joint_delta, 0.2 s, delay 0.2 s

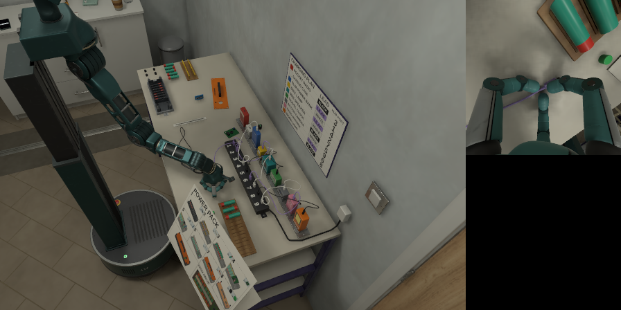R joints 44 23 65 29 -65 110, 441 -318 1, -4 -17 -98, -96 -27 9, 15, tips 0 -16 136, 13 8 135, -14 8 136. Torso joints 784. Base. Camera 221 -1145 1298, 22 60 -77, 94 -34 1

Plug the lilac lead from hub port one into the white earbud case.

R500507467507521487503t500500501i503502504m499501501 B500500500
